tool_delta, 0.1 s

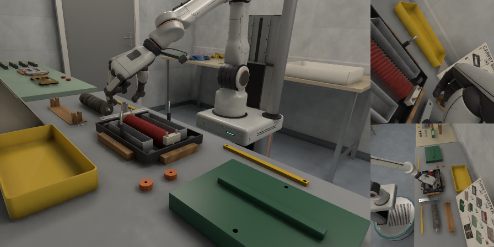R -201 244 833, -27 93 24, -72 -3 -69, 35, tips 21 27 163, 22 105 164, 9 62 105, -14 57 94, -30 55 85. Camera 1145, 1 35 93, 100 -4 0

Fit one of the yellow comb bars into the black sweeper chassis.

R481491498500503500494t502506491i502495492m500500499r500500500l500500500
